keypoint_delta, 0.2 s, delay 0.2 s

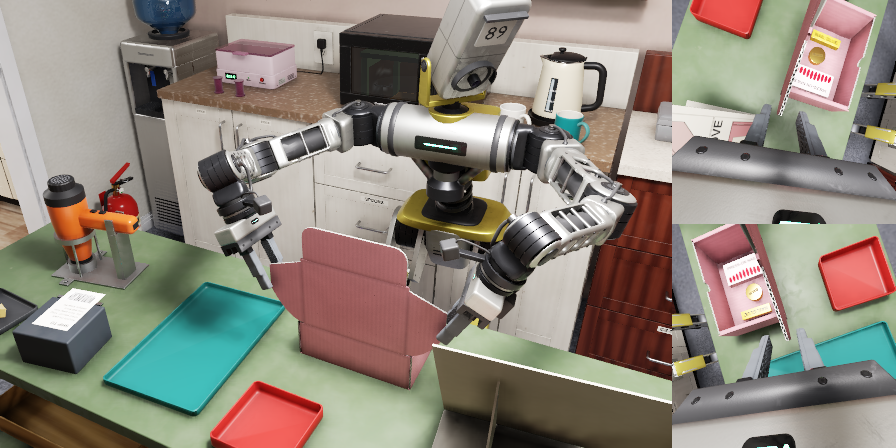R -123 617 890, 41 87 -26, -54 0 -84, 36. L 168 617 744, -45 88 18, 36 0 93, 36. Base. Camera 770, -1 50 87, 100 2 0

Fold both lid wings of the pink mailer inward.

R505501497501500500501500500 L495501502499500499499500499 B500500500
